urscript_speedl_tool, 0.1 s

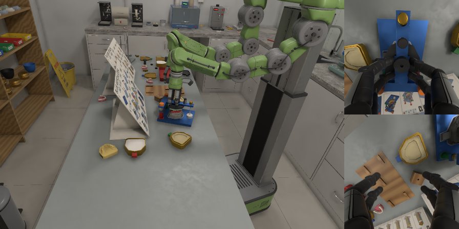R 30 576 1316, 0 100 0, -45 0 -90, 91, tips 18 -54 147, 18 53 147, -18 53 147, -18 -53 147. L 46 607 1084, 0 100 0, -22 0 -98, 28, tips 18 22 146, 18 -22 146, -18 -22 146, -18 22 146. Base. Camera 710, 3 54 84, 100 -5 0

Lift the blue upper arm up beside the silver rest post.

speedl(in_tool([0.000, 0.000, 0.000, 0.00, 0.00, 0.00]), a=5) # right
rq_move(71) # right
set_thumb([0.000, 0.000, 0.000]) # right
set_index([0.000, 0.000, 0.000]) # right
set_middle([0.000, 0.000, 0.000]) # right
set_ring([0.000, 0.000, 0.000]) # right
speedl(in_tool([-0.002, -0.001, -0.016, 0.00, 0.00, 0.00]), a=5) # left
rq_move(233) # left
set_thumb([0.000, -0.012, -0.013]) # left
set_index([0.000, 0.019, -0.014]) # left
set_middle([0.000, 0.018, -0.016]) # left
set_ring([0.000, -0.017, -0.019]) # left
set_base([0.000, 0.000, 0.00])
